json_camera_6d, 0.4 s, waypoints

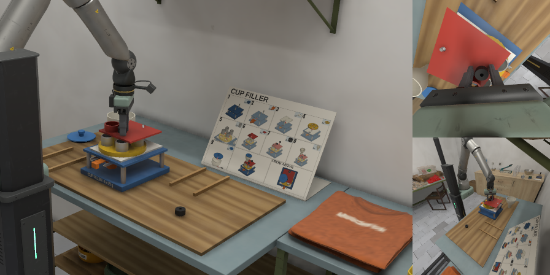R -265 -26 1772, -5 94 35, -2 35 -94, 36. Base. Camera 1590, 5 -93 -35
{"arm": {"position": [-0.265, -0.026, 1.772], "rotation": [0.999, 0.054, -0.002, -0.021, 0.346, -0.938], "gripper": 0.036}, "base": [0.000, 0.000, 0.000]}

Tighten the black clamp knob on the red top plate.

{"arm": {"position": [-0.265, -0.025, 1.772], "rotation": [0.988, 0.097, -0.119, -0.145, 0.341, -0.929], "gripper": 0.004}, "base": [0.000, 0.000, 0.000]}
